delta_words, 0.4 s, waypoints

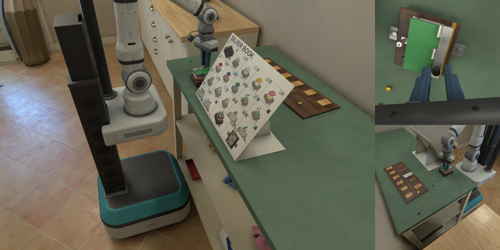R 82 579 1141, 1 100 -1, -62 1 79, 19. Base. Camera 1506, 0 64 77, 100 1 0

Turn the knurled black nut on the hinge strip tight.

R near 1 ccw 50
